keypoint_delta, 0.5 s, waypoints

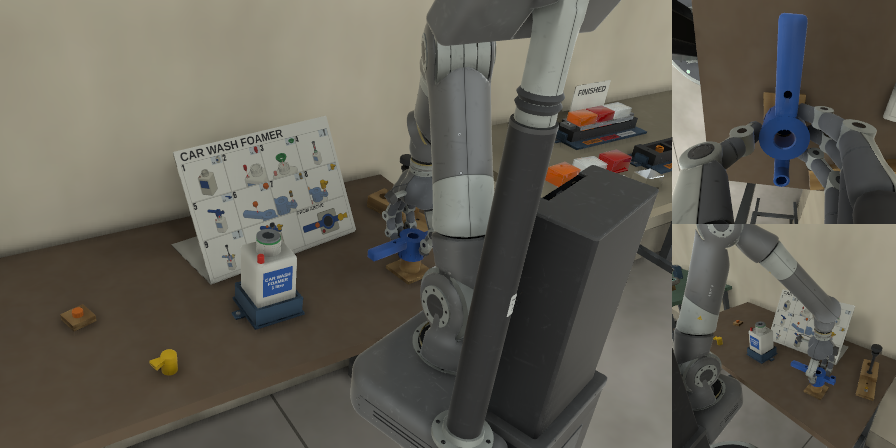R 229 819 1312, 0 100 0, -60 0 80, 55, tips 0 -40 175, 30 23 178, 0 39 178, -30 24 178. Base. Camera 911, 3 52 86, 100 -6 0

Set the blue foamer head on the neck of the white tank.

R353403427497500515504500483t500535488i500480493m500479495r500479493 B500500500
